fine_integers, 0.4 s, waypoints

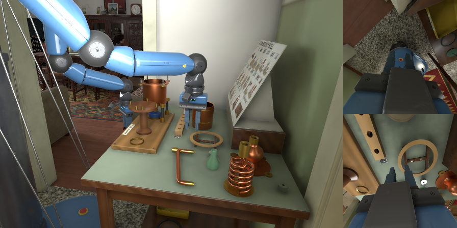R 600 -41 843, 0 0 -100, 97 -25 0, 27. L 307 344 673, 0 0 -100, 50 -87 0, 27. Base. Camera 473 -802 1176, 6 93 -35, 100 -6 2
59970,-4130,84281,-24786,-19293,49,2662,30738,34352,67339,-30353,-8055,5,2715,0,0,0

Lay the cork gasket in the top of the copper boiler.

60057,-4024,80461,-24785,-19293,52,2662,30782,34369,67297,-30353,-8054,5,2715,-2,0,-2
